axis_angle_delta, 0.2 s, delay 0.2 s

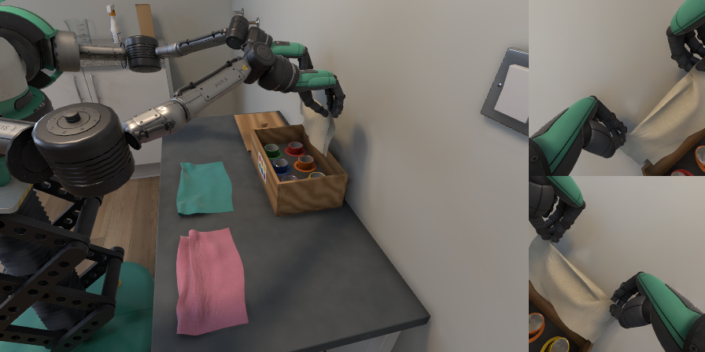R 760 -121 1033, 47 0 -88, 87 20 46, 0, tips 17 44 122, 21 60 126, 4 56 126, -13 50 121, -28 52 109. L 774 70 1044, 47 0 -88, -86 20 -46, 0, tips 15 -34 123, 25 -44 124, 5 -45 124, -13 -47 121, -28 -49 110. Base. Camera 452 -741 1312, 21 80 -56, 97 -24 2

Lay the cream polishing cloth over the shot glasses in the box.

right position: 0.6 0.0 -1.2; rotation: -0.18 -0.98 -0.05 0.5; gripper: 0.0; thumb: 0.1 1.5 -0.6; index: 0.0 -1.5 -0.5; middle: 0.1 -0.8 -0.3; ring: 0.0 0.0 0.0; little: 0.0 0.0 0.0
left position: 0.0 0.1 -1.2; rotation: 0.15 -0.99 -0.02 0.7; thumb: 0.2 -1.9 -0.7; index: -0.6 0.9 -0.5; middle: 0.0 0.4 -0.2; ring: 0.0 0.0 0.0; little: 0.0 0.0 0.0
base: 0.0 0.0 0.0
